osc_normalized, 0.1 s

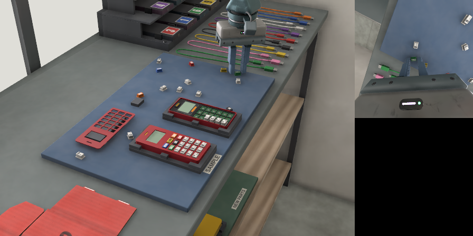R 536 -155 28, 0 0 -100, 85 53 0, 19. Camera 302 816 556, 31 -76 -57, -92 -38 0

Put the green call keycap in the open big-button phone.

[-0.001, 0.000, -0.002, 0.000, 0.000, 0.000, 0.83]
